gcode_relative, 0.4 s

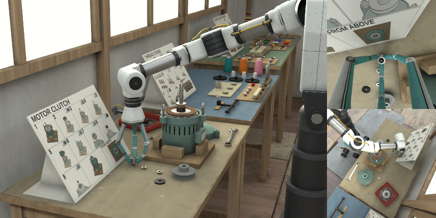R 614 -44 25, -1 0 -100, -71 -71 0, 23, tips 0 -18 200, 16 9 200, -15 9 200. Base. Camera 59 1417 696, 28 -91 -29, -96 -29 1

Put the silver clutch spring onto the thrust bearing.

G91 G1 X0.0 Y0.0 Z0.0 A0.0 B0.0 C0.0 S4.3
M100 (thumb) 0.0 7.6 -3.0
M100 (index) -10.2 -5.6 -4.3
M100 (middle) 10.3 -5.7 -4.3
